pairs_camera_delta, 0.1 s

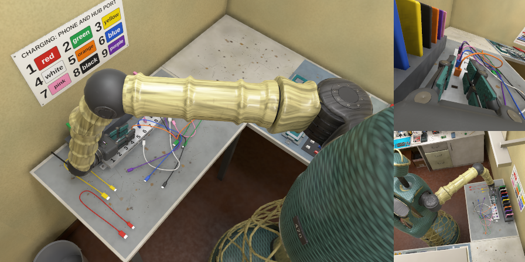R -282 5 1221, 59 -50 64, 78 56 -28, 28. Camera 1117, 7 -53 -84

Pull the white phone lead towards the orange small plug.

position x=-12 y=+1 z=-34 rotation rx=-0.1 ry=+0.1 rz=+0.0
